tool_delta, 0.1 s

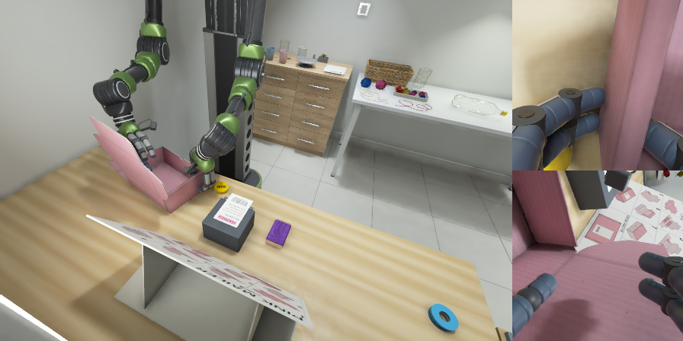R -299 460 564, 60 43 -67, 29 -90 -32, 66, tips 0 -42 145, 12 41 147, -12 41 146. L -153 592 601, -7 99 -8, -84 -2 55, 7, tips 0 20 144, 12 -2 145, -12 -5 144. Base. Camera 619, 5 64 77, 100 -7 0

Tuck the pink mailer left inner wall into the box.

R527525562490503498501t500500500i500500500m500499500 L500500500500500500493t500496499i500504498m500503500 B500500500
